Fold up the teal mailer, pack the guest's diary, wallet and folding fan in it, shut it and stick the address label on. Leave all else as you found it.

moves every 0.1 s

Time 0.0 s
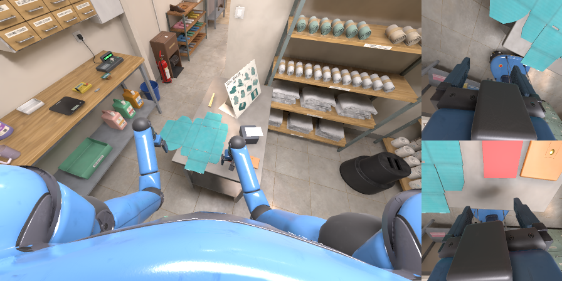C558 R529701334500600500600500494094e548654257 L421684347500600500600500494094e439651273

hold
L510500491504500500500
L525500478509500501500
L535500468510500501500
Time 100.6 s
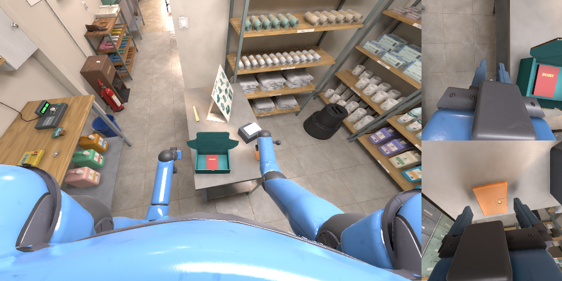C558 R590727364526597503487500599094e561641288 L444708355500585553600500500027e445655244

R499522499
R500511500
hold
R500499500
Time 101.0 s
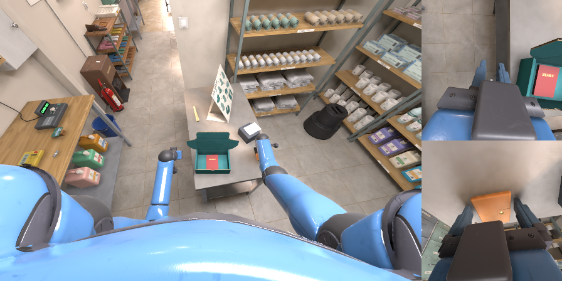C558 R589733363526597504486500599094e562639291 L444708355500585553600500500027e445655244

R500500499500500500460
R500500500500500500460
R500500500500500500460
hold
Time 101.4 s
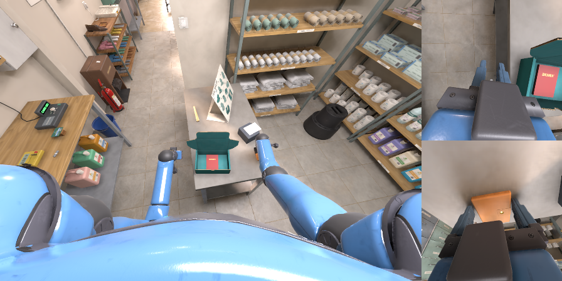C558 R589733363526597504486500599086e562639292 L444708355500585553600500500027e445655244

R500500500500500500460
R500500500500500500490
R500498500500500500490
R500492500500500500490
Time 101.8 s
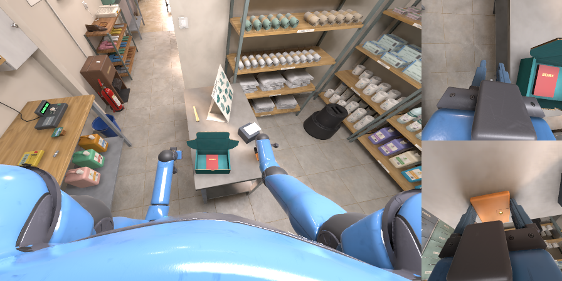C558 R589732363526597504486500599077e562639291 L444708355500585553600500500027e445655244

R500484500
R500475499
R500469500
R500479500
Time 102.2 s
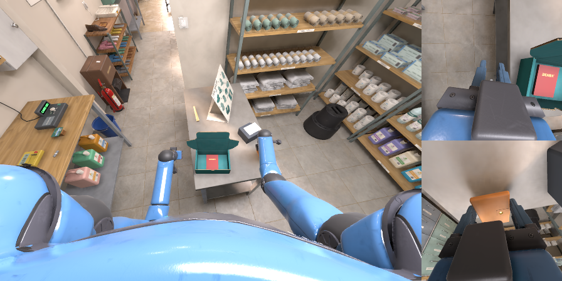C558 R589721364526597504486499599077e561643286 L444708355500585553600500500027e445655244

R500493500
R500500500
hold
hold
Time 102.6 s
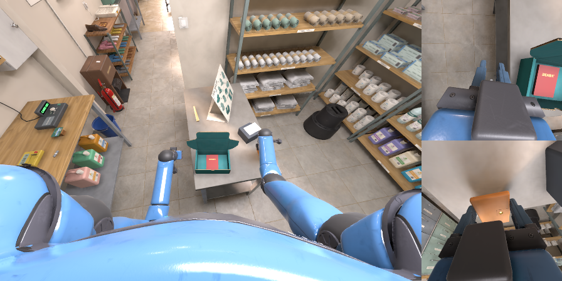C558 R589721363526597504486500599077e561643285 L444708355500585553600500500027e445655244

hold
R478495493
R455491486
R447490483
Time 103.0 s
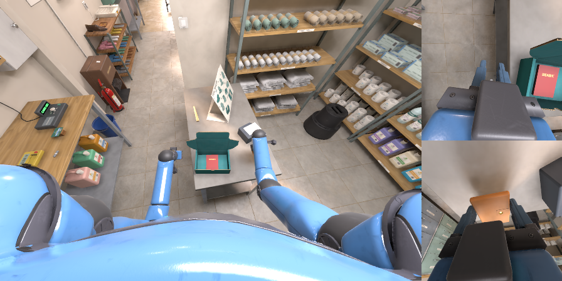C558 R577718360526597504486500599077e557646280 L444708355500585553600500500027e445655244

R447489483
R447490483
R447490483
R448490483
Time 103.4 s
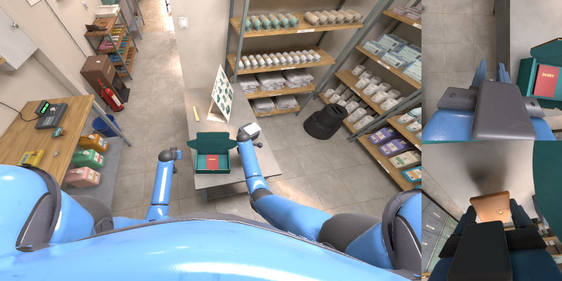C558 R554714352526597504486500599077e550650272 L444708355500585553600500500027e445655244

R448490484
R448491485499498500500
R450492487500494500500
R459495492500482500500
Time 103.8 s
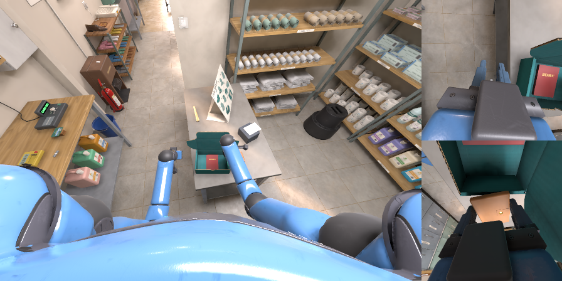C558 R532710346526596506478500598077e544650268 L444708355500585553600500500027e445655244

R468498497500470501500
R472500499499464501500
R472500500500463500500
R472499501500464500500
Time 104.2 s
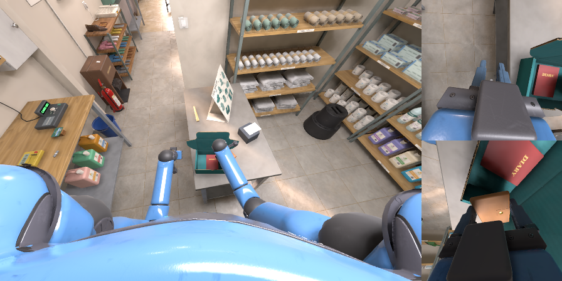C558 R519710346519597518431500572077e542652264 L444708355500585553600500500027e445655244

R471499500500464500500
R470500500500463500500
R471500499500463500500
R471500499500464501500
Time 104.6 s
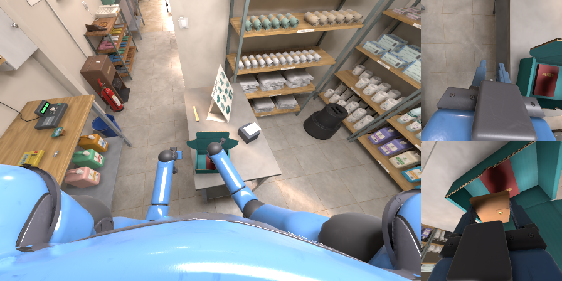C558 R508710346509597524405501531077e541652261 L444708355500585553600500500027e445655244

R474500499500467501500
R484499499500479500500
R494499500
hold
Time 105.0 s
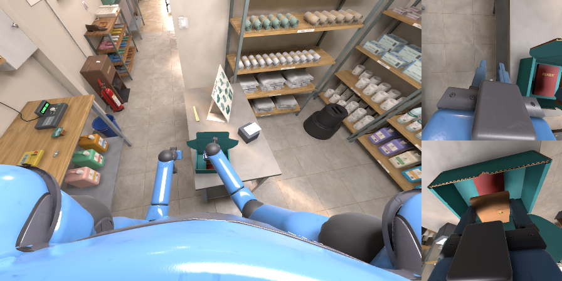C558 R501710346500597526400501499077e541652261 L444708355500585553600500500027e445655244

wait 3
R501500499
hold
R501500500
hold
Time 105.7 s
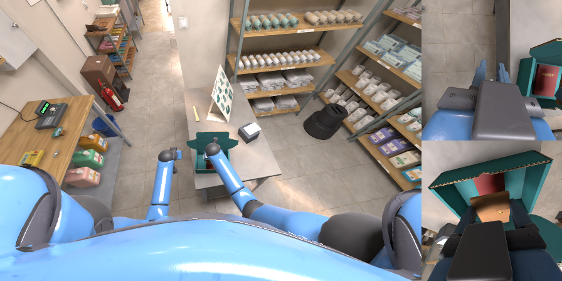C558 R501710346500597526400500500077e541652261 L444708355500585553600500500027e445655244

R500500500
hold
R500510500
R501528500500499500500
R501537500
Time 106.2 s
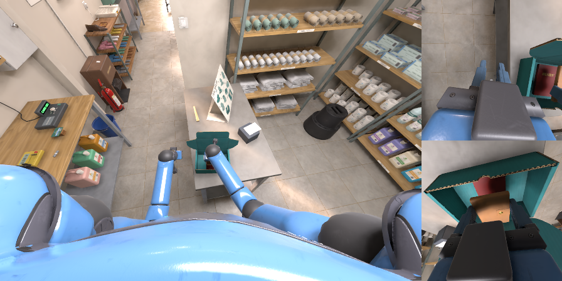C558 R501716346500597525400501499077e540652262 L444708355500585553600500500027e445655244

R501534500
R500526499
R500519499
R500512499500499500513
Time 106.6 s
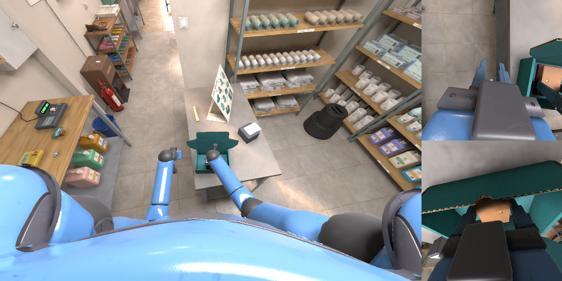C558 R501728345500597526400501499077e540651263 L444708355500585553600500500027e445655244

R500505500
R501502499500500500500
hold
R500500500
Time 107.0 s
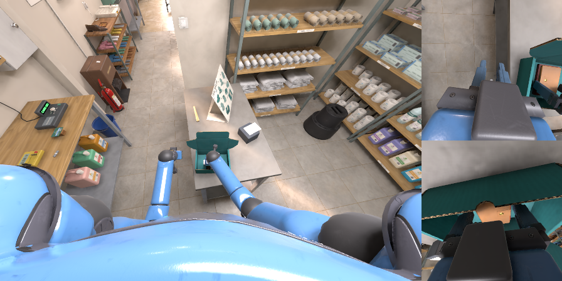C558 R502730345500597526400500498090e540651263 L444708355500585553600500500027e445655244

hold
hold
hold
R500483500 L489484500497500499500
R500466500 L478468500494500499500
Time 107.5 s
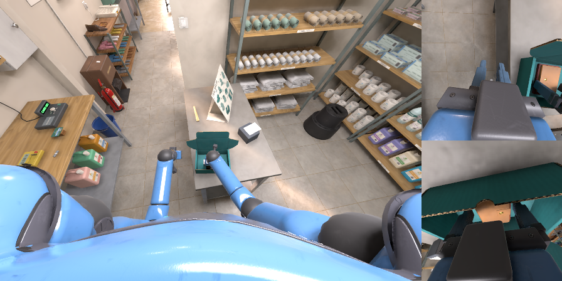C558 R501727345500597526400500498090e540651263 L442706355500586551600500500027e445655245

R500457500 L473462500492500499500
R500452500501500500500 L473463500492500500500
R500446502506500499500 L473463500492501500500
R501448502511501497500 L475465500492501499500
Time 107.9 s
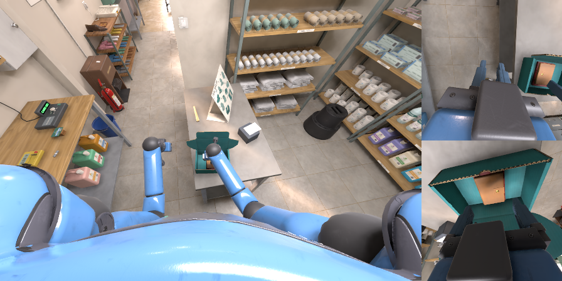C558 R501706346500595530400501498090e542653259 L431690355502591541600499499027e444655254

R501468501508501498500 L484478500
R500489501 L495492500498500500500
hold
R500500500
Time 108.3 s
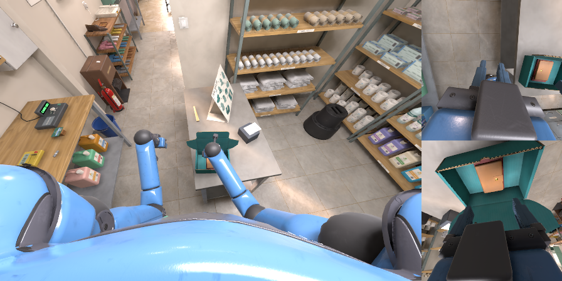C558 R502697346502593537400503499090e542653257 L427684355503593537600498499027e442654259

hold
hold
L499499499
R499500500
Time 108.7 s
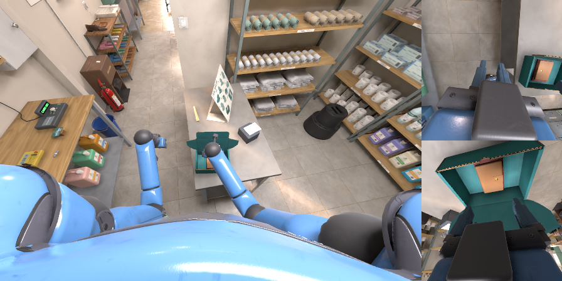C558 R502697346502593537400503499090e542653257 L427684355502593537600498499027e442654259

hold
hold
hold
B500501498
B498505494
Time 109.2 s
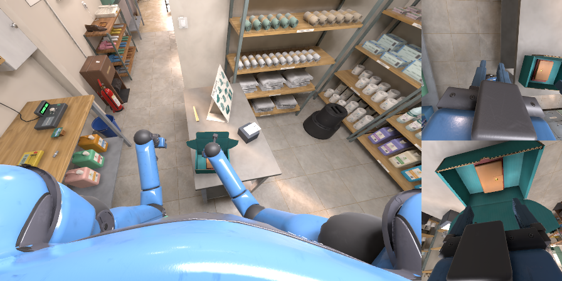C558 R501697346502593537400502499090e542653258 L427684354502593537600498499027e442654259

B495512487
B493519479
B491524473
B489529468
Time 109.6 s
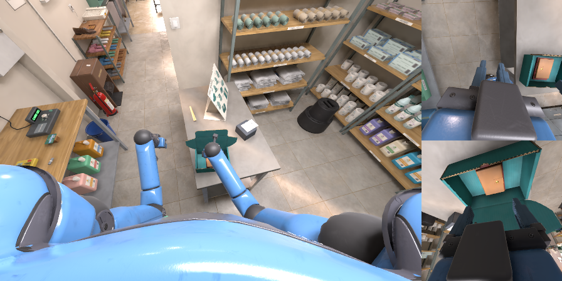C558 R501697346502593537400502499090e543653259 L427684354502593537600498499027e443654259

B488534462
B487538456
B486541453
B485544451
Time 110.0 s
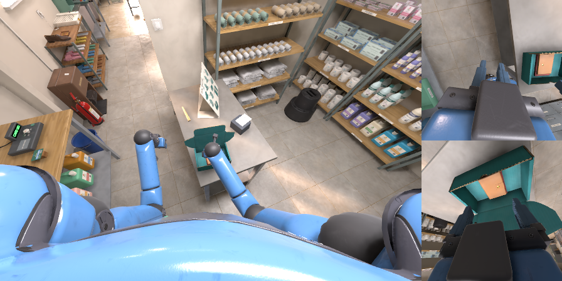C558 R501697346502593537400502499090e543653259 L426684354502593537600498499027e444654259

B484545449
B484546448
B484546449
B485545450
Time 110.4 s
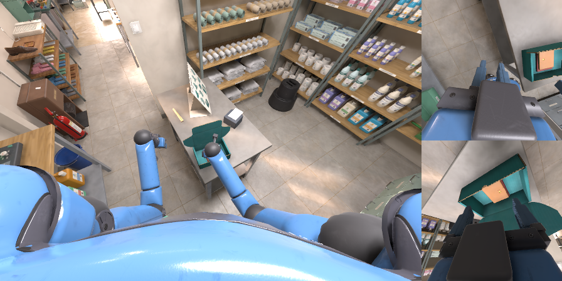C558 R501697347502593537400503499090e542653258 L427684355502593537600498499027e442654259

B486542452
B486539455
B487536459
B489531464
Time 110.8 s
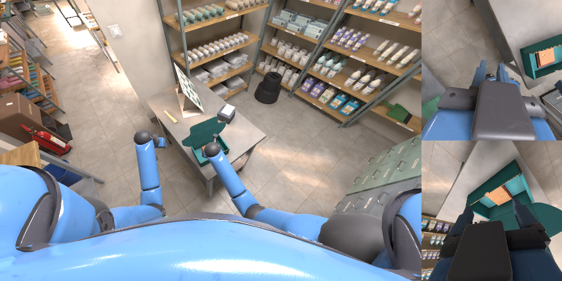C558 R502697346502593537400503499090e544653259 L427684355502593537600498499027e444654259

B491526470
B492521476
B494515482
B496509490
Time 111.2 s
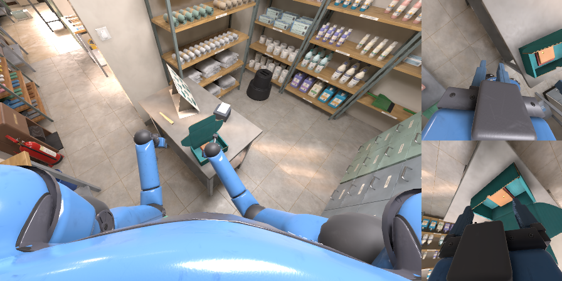C558 R502697346502593537400503499090e543653258 L427684355503593537600498499027e443654259

B499504495
B501506491
B504513481
B507522468
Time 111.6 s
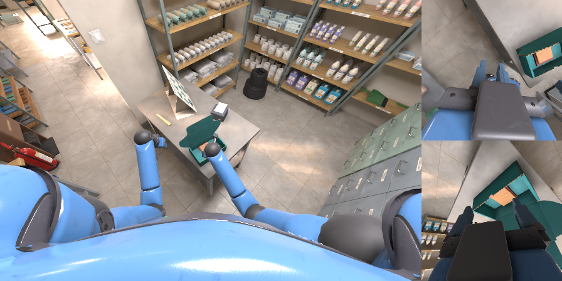C558 R501697347502593537400502499090e541653258 L426683355502593537600498499027e441654258

B509530457
B511537447
B513543439
B515547432
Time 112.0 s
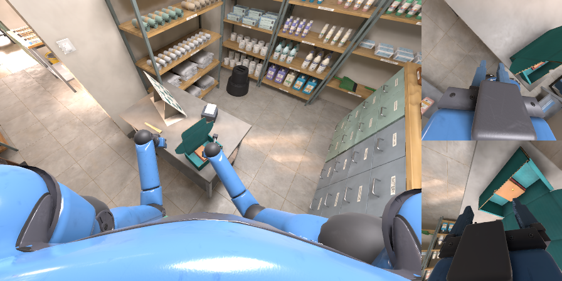C558 R502697347502593537400503499090e544653258 L427684355502593537600498499027e444654257

B516549427
B518550424
B518551424
B516550427
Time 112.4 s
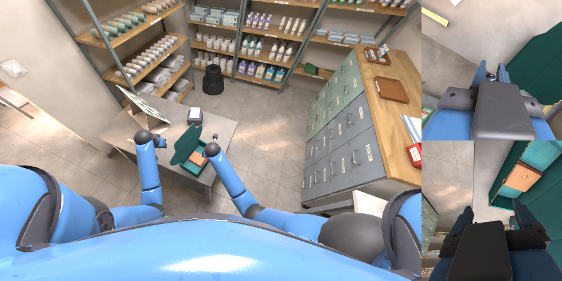C558 R501697346502593537400502499090e544653258 L427684355502593537600498499027e444654257

B515547431
B514543438
R502499499501500500500 B512537446
R502500500 B509530455
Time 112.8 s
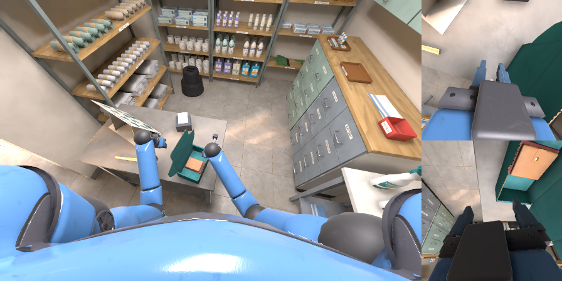C558 R502697346502593537400503499090e543653257 L427684355503593537600498499027e443654259

B506523466
B504515478
B502506490
hold
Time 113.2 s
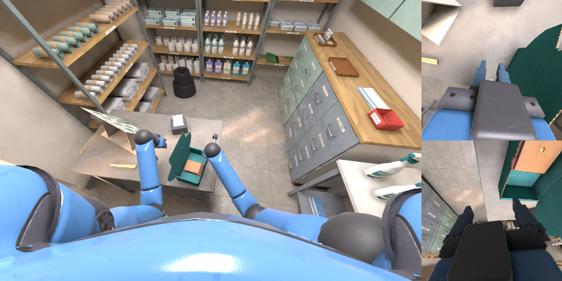C558 R502697346502593537400503499090e543653257 L427684354503593537600498499027e443654259

hold
hold
hold
hold
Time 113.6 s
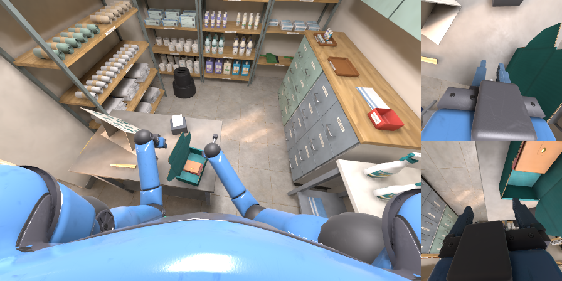C558 R501697346502593537400503499090e542653257 L427684355502593537600498499027e442654259

hold
R500504500e500505500 L500504500e500505500
R501512500e500512500 L501511500e500512500
R501517500e500518500 L501517500e500518500
